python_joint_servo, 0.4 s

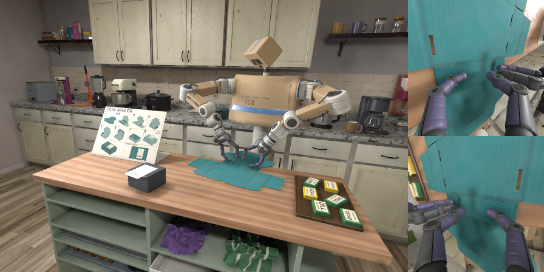R joints 84 30 -111 107 -32 -6 -103, 358 -46 38, 7 58 -81, -9 -80 -59, 38, tips 0 -29 146, 0 26 146. L joints 87 28 -116 106 -28 -4 -104, 361 42 37, 6 -59 -80, 7 -80 60, 38, tips 0 29 146, 0 -26 146. Torso joints 550. Base. Camera 1411 365 468, -84 -48 -27, -50 86 3
right.servo_j([1.471, 0.517, -1.941, 1.873, -0.563, -0.107, -1.797])
right.gripper.move(0.038)
right.move_thumb(0.000, -0.029, 0.146)
right.move_index(0.000, 0.026, 0.146)
left.servo_j([1.517, 0.491, -2.023, 1.849, -0.486, -0.065, -1.807])
left.gripper.move(0.038)
left.move_thumb(0.000, 0.029, 0.146)
left.move_index(0.000, -0.026, 0.146)
torso.move(0.550)
base.move(0.000, 0.000, 0.000)

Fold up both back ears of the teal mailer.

right.servo_j([1.553, 0.629, -1.922, 1.963, -0.615, -0.050, -1.782])
right.gripper.move(0.043)
right.move_thumb(0.000, -0.028, 0.146)
right.move_index(0.000, 0.031, 0.147)
left.servo_j([1.618, 0.608, -2.018, 1.948, -0.540, -0.007, -1.789])
left.gripper.move(0.076)
left.move_index(0.000, -0.062, 0.146)
